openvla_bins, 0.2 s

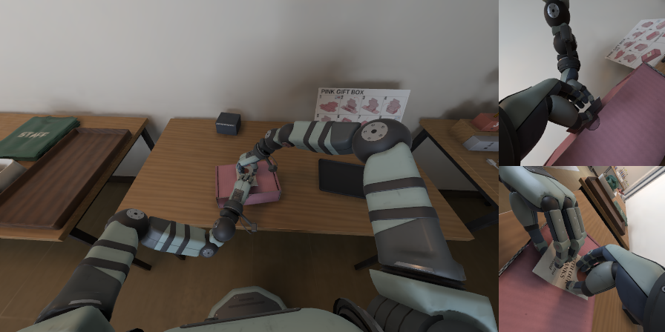R -6 29 711, 3 65 76, -99 -7 10, 30, tips 12 18 105, 18 61 105, 4 60 105, -10 61 102. L 3 67 672, 28 -21 94, -19 94 27, 15, tips 12 -27 103, 16 -55 105, 3 -54 104, -10 -53 102. Base. Camera 1455, 0 -65 -76

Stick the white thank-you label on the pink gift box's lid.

128 128 128 128 128 128 109 128 128 128 128 128 128 128 128 128 128 128 128 128 128 128 128 128 128 75 129 129 128 128 129 128 128 129 129 128 127 129 128 128 128
